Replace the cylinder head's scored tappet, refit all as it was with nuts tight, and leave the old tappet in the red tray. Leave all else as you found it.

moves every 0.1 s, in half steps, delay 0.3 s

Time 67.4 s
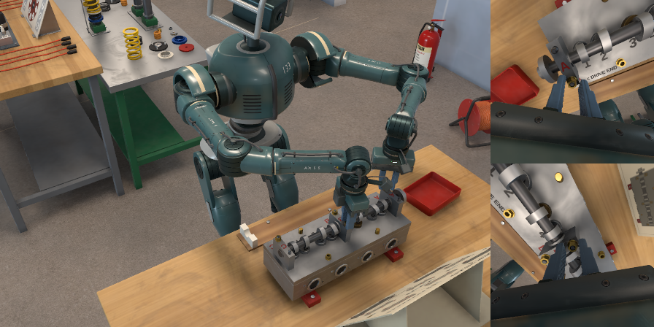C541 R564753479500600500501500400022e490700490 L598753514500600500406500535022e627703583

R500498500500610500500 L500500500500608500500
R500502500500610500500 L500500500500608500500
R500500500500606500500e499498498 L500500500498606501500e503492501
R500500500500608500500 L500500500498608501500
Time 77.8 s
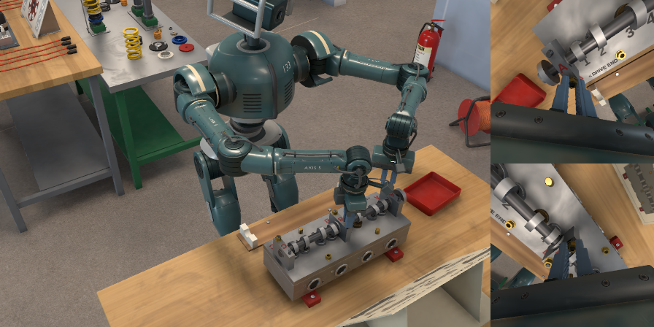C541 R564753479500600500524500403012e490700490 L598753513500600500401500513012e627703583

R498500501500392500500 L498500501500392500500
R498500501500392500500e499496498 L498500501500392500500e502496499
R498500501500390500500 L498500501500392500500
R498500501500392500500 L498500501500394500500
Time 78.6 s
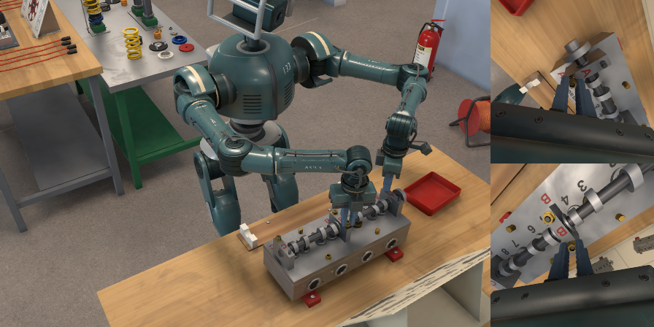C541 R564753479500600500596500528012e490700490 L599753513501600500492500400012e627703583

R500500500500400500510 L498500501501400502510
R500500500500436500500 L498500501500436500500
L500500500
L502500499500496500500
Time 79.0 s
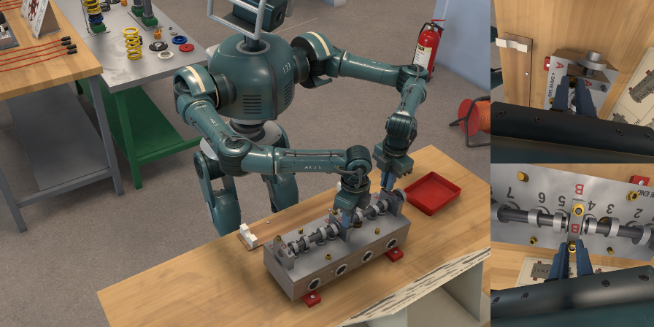C541 R564753479500600500547500588012e490700490 L599753513500600500566500425012e627703583

hold
R500500500500500500500 L500500500
hold
hold
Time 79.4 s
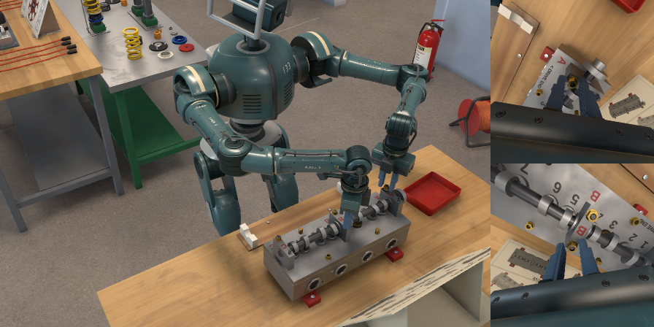C541 R564753479500600500529500596022e490700490 L598753513500600500579500439022e627703583

R500500500500544500500 L500500500500546500500
R500500500500590500500e498494501 L500500500500590500500
R500500500500608500500 L500500500500608500500e500496500
R500498500500608500500 L500500500500608500500
R500500500500608500500 L500500500500608500500
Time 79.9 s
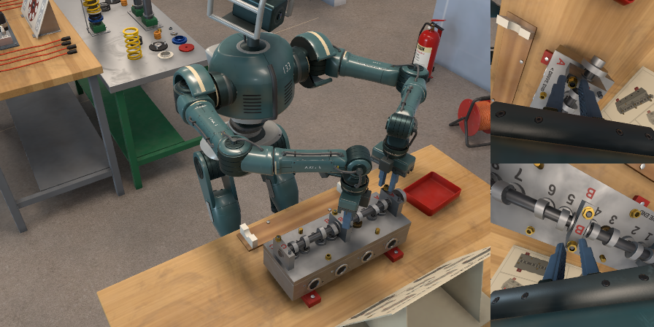C541 R564753479500600500558500582022e490700490 L598753513500600500556500417022e627704583

R498502501500608500500 L500502500500608500500e499498498
R500500500500608500500 L500500500500608500500
R500500500500606500500 L500498500500606500500
R500500500501608502500 L500500500500608500500
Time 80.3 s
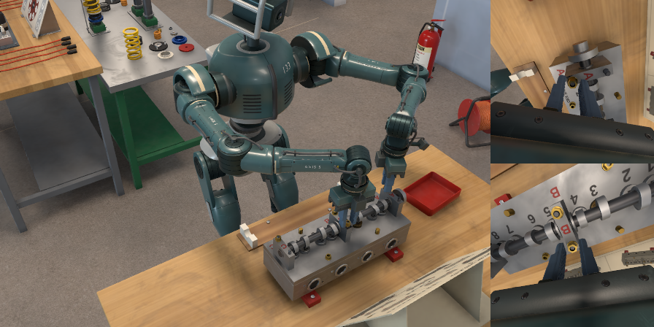C541 R564753479500600500599500514022e490699490 L598753513500600500477500403022e627703583

R500500500500608500500e503496501 L500500500500608500500e500496500
R500500500500608500500 L500500500500608500500
R500500500500608500500 L500498500500608500500
R500500500502606499500 L500500500500606500500e499498498
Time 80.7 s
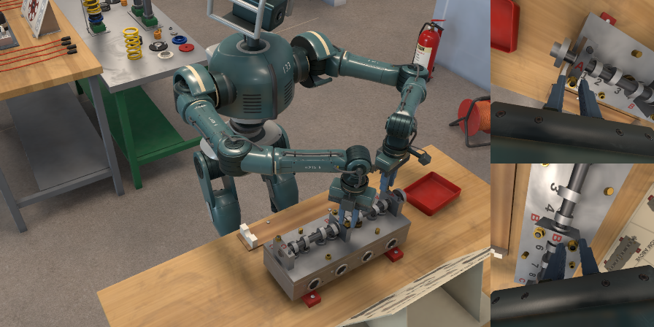C541 R564753479500600500579500439022e490700490 L598753513500600500415500448022e627703583

R500500500500608500500 L500500500500608500500
R500500500500608500500e500498500 L500500500500608500500
R501500502500608500500 L500500500500608500500
R500500500500608500500 L500500500500608500500e499498498
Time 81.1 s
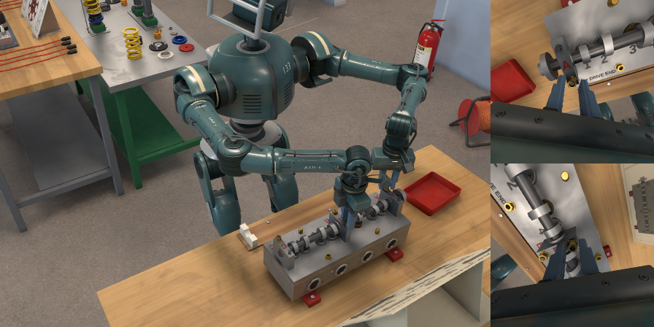C541 R564753478500600500511500401022e490700490 L598753513500600500403500526022e627703583

R500500500500608500500 L500500500500608500500
R500500500502608499500e503498501 L500500500500608500500
R500500500502608499500 L500500500500608500500
R499500498500610500500e497502499 L500500500500608500500e500494500
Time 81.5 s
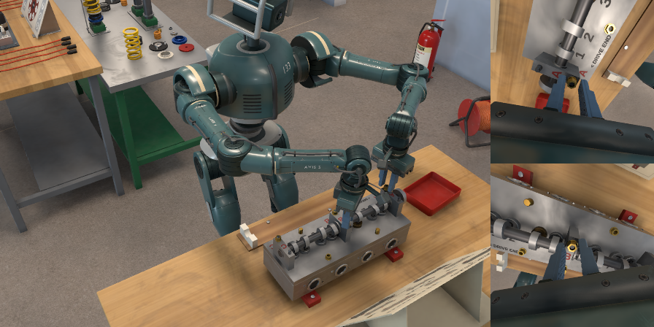C541 R564753479500600499436500423022e490700490 L598753513500600500452500588022e627703583

R500500500501608502500e500498500 L500500500500608500500e502494499
R500500500501608502500 L500500500500608500500
R500500500500608500500 L500500500500608500500
R500500500500606500500e496500500 L500500500498608501500
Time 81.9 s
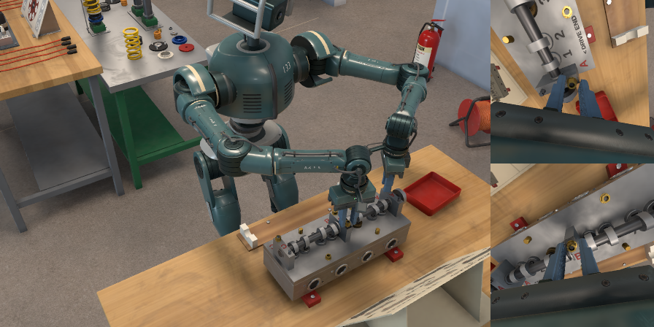C541 R564753479500600500400500493022e490700490 L598753513500600500529500596022e627702583

R500500500500600500500 L500500500498600501500
R501500502500562500500 L502500499500562500500
R501500502500522500500
L500500500500504500500
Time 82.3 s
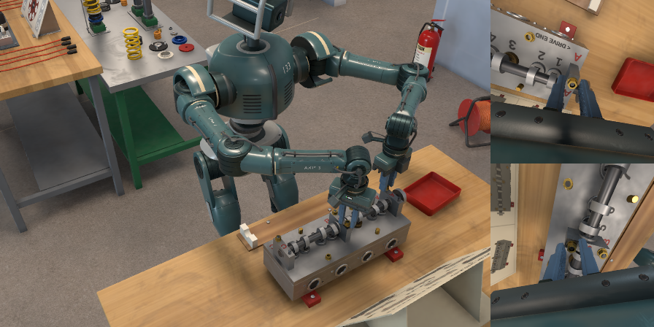C541 R564753478500600500425500566022e490700490 L598753513500600500589500546022e627703583

R499500498500500500478 L498500501500500500478
R500500500
L500500500
hold
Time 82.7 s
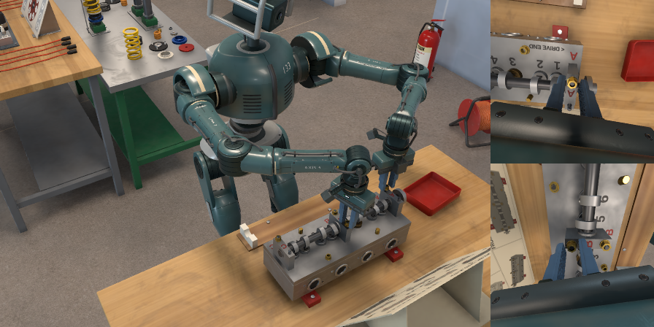C541 R564753479500600500432500573021e490700490 L598753513500600500593500537016e627703583

hold
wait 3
R498500501500456500500 L500500500500458500500e503492501
R498500501500412500500e502498499 L500500500500414500500
R498500501500396500500 L500500500500398500500
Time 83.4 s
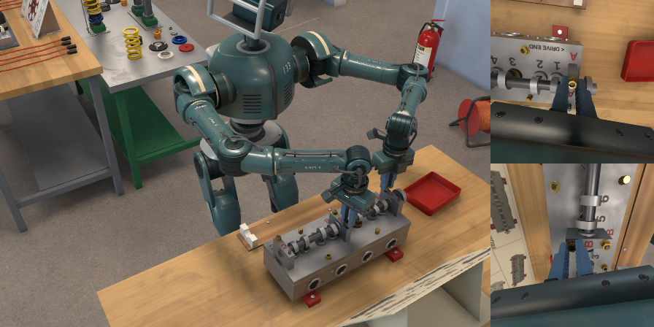C541 R564753479500600500432500573012e490700490 L598753514500600500593500537012e627703583

R498500501500396500500 L500500500500398500500
R498500501500394500500e500496500 L500500500500398500500e500506500
R498500501500394500500 L500500500500396500500
R498500501500394500500 L500500500500398500500
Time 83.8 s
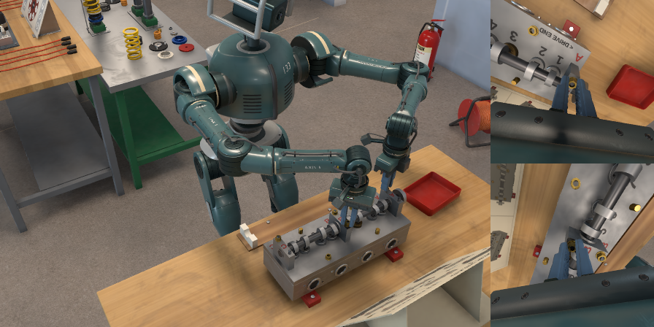C541 R564753479500600500402500521012e490700490 L598753513500600500556500583012e627701583

R498500501500394500500 L500500500500398500500
R498500501500394500500e500496500 L500500500500396500500e499504498
R498500501500396500500 L500500500502398499500
R498500501500394500500 L500500500500396500500e499496498
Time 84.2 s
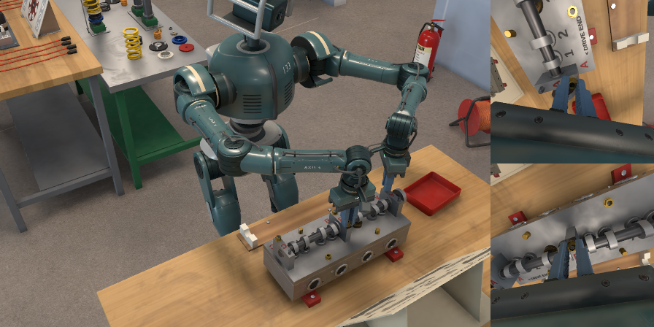C541 R564753479500600500416500445012e490700490 L598753513500600500482500598012e627703583

R498500501500394500500 L500498500500398500500
R498498501500394500500 L501498502500396500500
R498498501500394500500 L501498502500396500500
R498498501500394500500e497496499 L501498502501398502500e503494501
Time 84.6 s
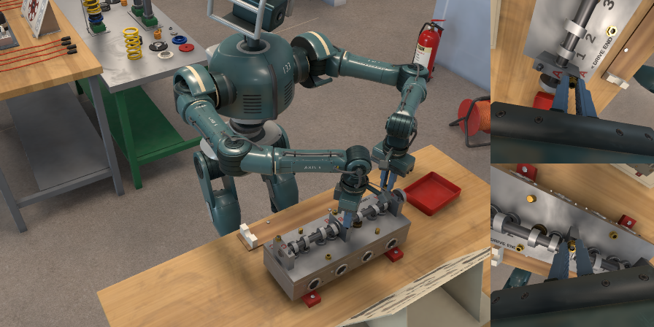C541 R564753479500600500479500402012e490700490 L598753513500600500419500559012e627702583

R498498501500394500500 L498498501500396500500
R498496501500396500500 L498496501500396500500
R498496501499394498500e497494499 L498496501500396500500
R498496501499394498500 L498496501500398500500
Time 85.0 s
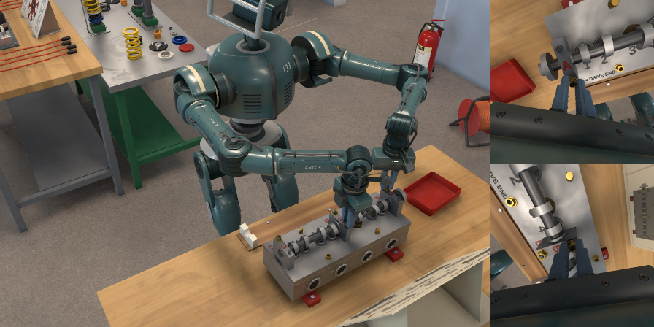C541 R564753479500600500555500416012e490700490 L599753513500600500401500486012e627702583

R498496501500396500500 L498496501501400502500e499498498
R498496501500394500500 L498496501500396500500
R498494501499394498500 L498494501500396500500
R498494501499394498500 L498494501500396500500
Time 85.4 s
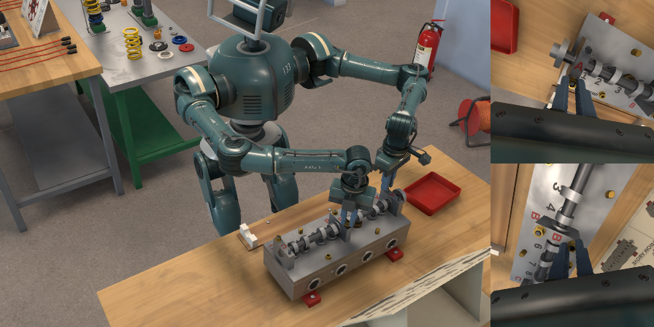C541 R564753479500600500598500480012e490699490 L599753513500600500439500421012e627703583

R498494501499396498500e500494500 L498494501500398500500e501494502
R498494501499394498500 L498494501500396500500
R500496500500402500500 L498498501500404500500
R500502500500438500500 L500502500500440500500
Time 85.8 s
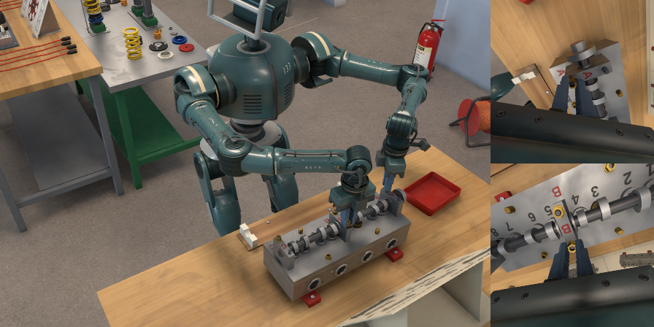C541 R564753479500600500583500555012e490700490 L599753513500600500511500401012e627703583

R500502500500476500500
hold
hold
R501486502 L500490500
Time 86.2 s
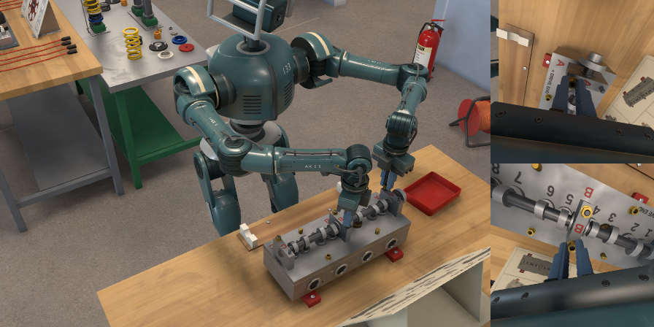C541 R564752479500600500540500592012e490700490 L598752513500600500562500422012e627703583

R499474503 L498478501
R493472505 L496474501
R486482507 L492478501
R471490515e467488487 L481486501500502500500
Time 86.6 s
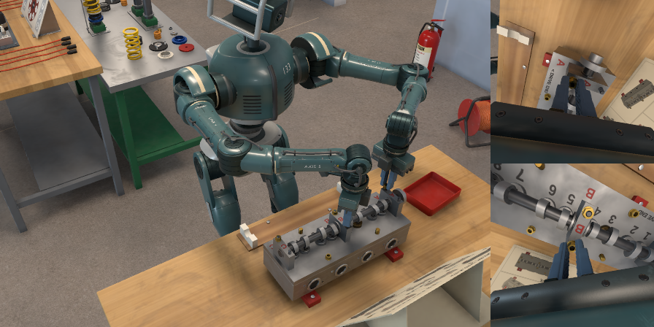C541 R564750479500600500540500592012e490698490 L598750513500600500562500421012e627702583

R456496525 L471496502500504500500
R441500537 L459502505500506500500
R431504543 L453508505500506500500
R435512539 L458522503500506500500
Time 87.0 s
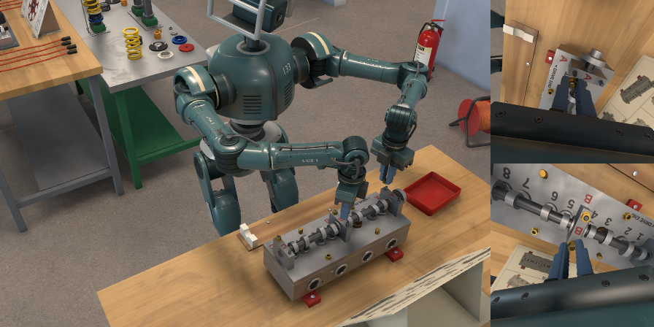C541 R560746481500600500540500592012e483696487 L596746514500600500561500421012e626701582

R451524529 L471540502
R472544517 L485556501e496522495
R488562509 L496564500e497524499
R497572503501500502500 L500564500e498526501
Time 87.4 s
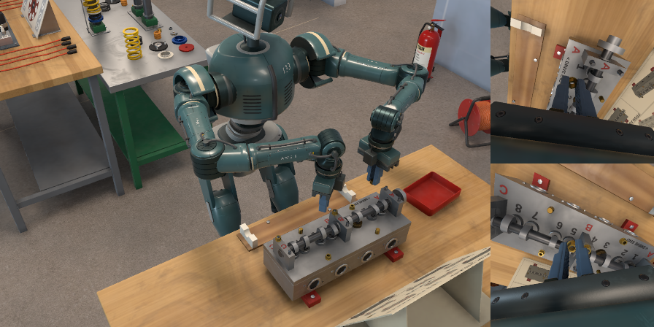C541 R546748490501600499540500592012e470699484 L586750515500600500558499418012e625703579

R500572500 L500556500e498526501
R502552499 L502538499e501512502
R500532500 L501524502e501506502
R500514500 L502508499500500500500e501504502
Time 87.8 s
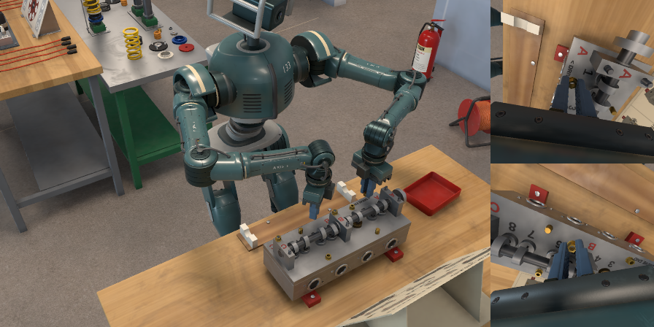C541 R544761491499600500540500592012e469705484 L585763515500600500558500418012e625708579

L500502500
hold
hold
R500502500500500500513 L500502500500500500513
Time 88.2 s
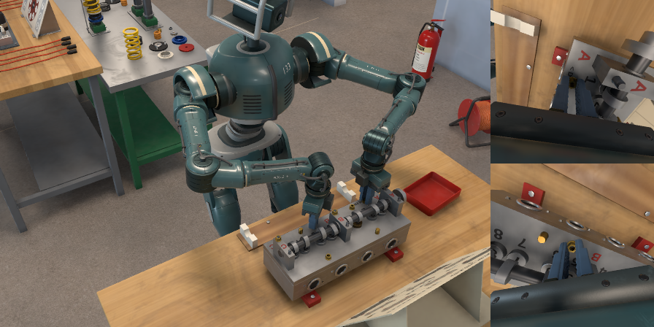C541 R544767491500600500540500592012e469708484 L585767515500600500558500418012e625709579

hold
hold
hold
hold
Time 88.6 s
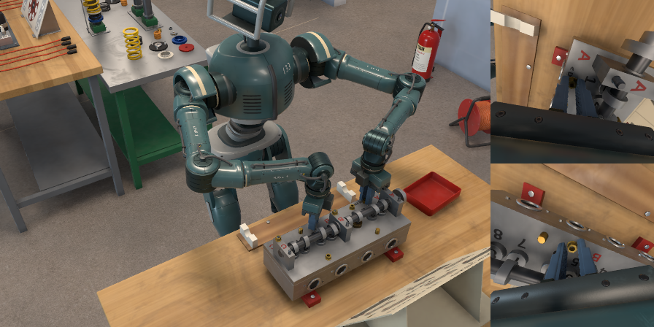C541 R544768491500600500540500592025e469708484 L585768515500600500557500418022e625710579

hold
R500484500500504500500 L500482500500504500500
R500464500500514500500 L500464500500514500500
R500440500500544500500 L500440500500544500500
R498428501500576500500e499462498 L498428501500574500500
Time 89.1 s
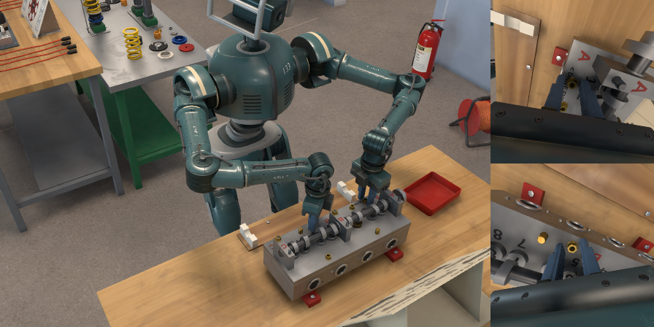C541 R544766491500600500541500591025e469707484 L585766515500600500557500418025e625709579

R494432496500592500500e495462498 L494434496500592500500
R490450491500596500500e491472499 L490450491500596500500e498480494
R486470486500600500500e487484499 L486468486502598499500e490484480
R481484484501602502500e482490498 L483482483502600499500
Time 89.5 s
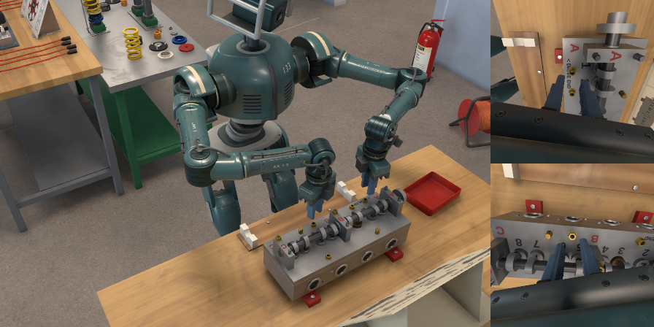C541 R543753491500600500579500562025e469700483 L585753514500600500512500401025e625702579

R480492482501600502500 L478492480500600500500
R478498480501602502500 L478498480500602500500
R478500480500602500500 L478502480500600500500
R478500480500602500500 L478500480500600500500
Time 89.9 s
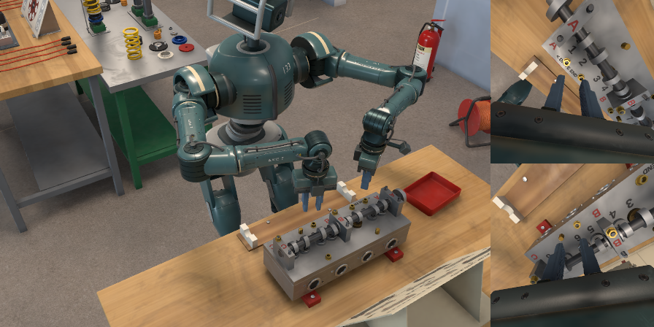C541 R540748488500600500600500491025e465698483 L581748511500600500442500419025e622700574

R478500480500602500500e480496499 L475500479500602500500e485498476
R478500480501600502500e478492499 L477500479500600500500e483494477
R478500480501602502500 L478500480500602500500e484494480
R478500480500602500500 L478500480500602500500e483500478
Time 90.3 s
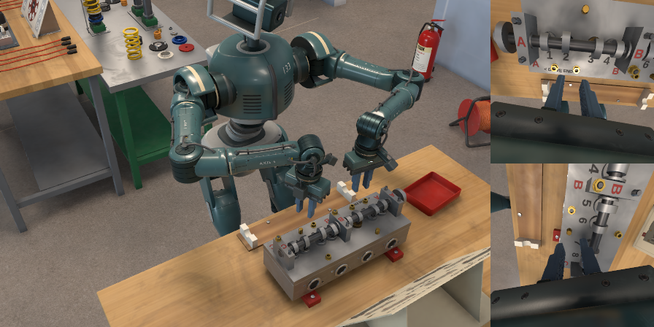C541 R535748483500600500566500425025e460698482 L576748507500600500402500480025e618701569

R478500480500602500500 L477500479500600500500e478500476
R478500480500602500500 L475502479500602500500e482500479
R477500479501602502500 L475500479500602500500e479498478
R478498480501600502500 L478498480501600502500e480498480
